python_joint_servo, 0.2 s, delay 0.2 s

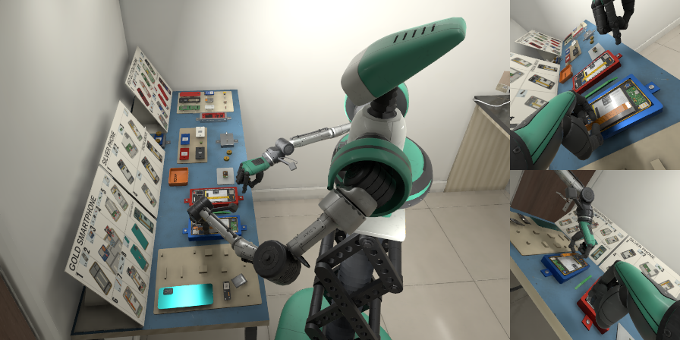R joints -1 47 -29 115 52 -24 -15, 417 -103 924, 31 31 -90, 65 63 43, 0, tips 21 44 80, 17 47 124, 6 44 74, -10 40 66, -22 39 59. L joints 42 34 -57 81 73 -53 -36, 499 84 882, 0 0 -100, -42 91 0, 0, tips 18 -35 106, 19 -56 108, 6 -43 69, -10 -41 62, -21 -40 56. Torso joints 385. Base. Camera 88 1031 1941, 19 -76 -62, -97 -26 2
right.servo_j([-0.025, 0.819, -0.510, 2.013, 0.911, -0.426, -0.269])
right.gripper.move(0.000)
right.move_thumb(0.021, 0.044, 0.080)
right.move_index(0.017, 0.047, 0.124)
right.move_middle(0.006, 0.044, 0.074)
right.move_ring(-0.010, 0.040, 0.066)
right.move_little(-0.022, 0.039, 0.059)
left.servo_j([0.736, 0.592, -1.000, 1.411, 1.272, -0.919, -0.634])
left.gripper.move(0.000)
left.move_thumb(0.018, -0.035, 0.106)
left.move_index(0.019, -0.056, 0.108)
left.move_middle(0.006, -0.043, 0.069)
left.move_ring(-0.010, -0.041, 0.062)
left.move_little(-0.021, -0.040, 0.056)
torso.move(0.385)
base.move(0.000, 0.000, 0.000)

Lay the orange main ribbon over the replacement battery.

right.servo_j([-0.026, 0.818, -0.510, 2.013, 0.910, -0.426, -0.268])
right.move_index(0.017, 0.048, 0.125)
right.move_ring(-0.010, 0.040, 0.067)
left.servo_j([0.719, 0.576, -1.017, 1.431, 1.235, -0.902, -0.601])
left.gripper.move(0.001)
left.move_thumb(0.018, -0.036, 0.105)
left.move_index(0.019, -0.056, 0.107)
